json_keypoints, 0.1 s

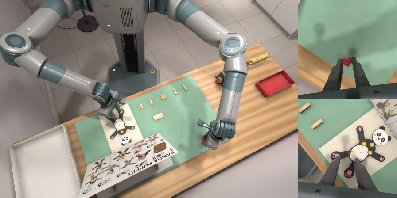R 597 0 79, 5 12 -99, 95 -31 1, 40. L 720 489 62, 0 0 -100, -94 33 0, 26. Base. Camera 893 181 1005, -39 0 -92, -4 100 1
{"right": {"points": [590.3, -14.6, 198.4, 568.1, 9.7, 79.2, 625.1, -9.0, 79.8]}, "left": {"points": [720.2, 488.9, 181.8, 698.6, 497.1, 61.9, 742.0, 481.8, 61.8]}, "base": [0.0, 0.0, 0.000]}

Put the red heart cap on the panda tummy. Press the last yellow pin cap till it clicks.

{"right": {"points": [557.2, -55.9, 199.7, 526.7, -5.3, 85.9, 612.4, -33.6, 86.1]}, "left": {"points": [709.2, 454.8, 189.4, 691.2, 457.6, 69.4, 727.0, 452.9, 69.4]}}
